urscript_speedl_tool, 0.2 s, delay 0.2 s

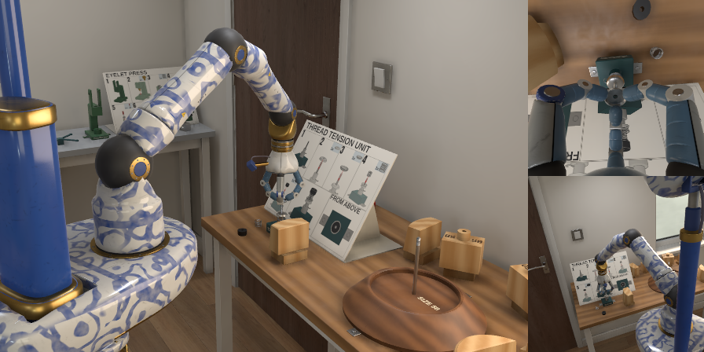R 48 622 1614, 0 100 0, 11 0 99, 23, tips 0 -20 132, 16 9 132, -17 9 132. Base. Camera 719, 0 32 95, 100 0 0

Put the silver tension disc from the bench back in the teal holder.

speedl(in_tool([0.000, 0.000, 0.010, 0.00, 0.00, 0.00]), a=5)
rq_move(241)
set_thumb([0.000, 0.000, 0.000])
set_index([0.000, 0.000, 0.000])
set_middle([0.000, 0.000, 0.000])
set_base([0.000, 0.000, 0.00])
